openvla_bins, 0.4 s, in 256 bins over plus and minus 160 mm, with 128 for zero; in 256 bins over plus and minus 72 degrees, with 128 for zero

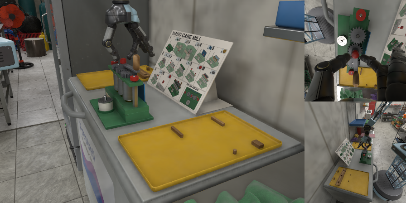R -108 -174 920, 0 92 39, 86 -19 46, 27, tips 0 -26 175, 30 111 168, 0 25 177, -30 105 172. Base. Camera 1286, 0 -92 -39

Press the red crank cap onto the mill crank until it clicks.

127 94 113 128 128 128 107 128 116 128 128 135 122 128 139 128 128 138 121 128 128 128
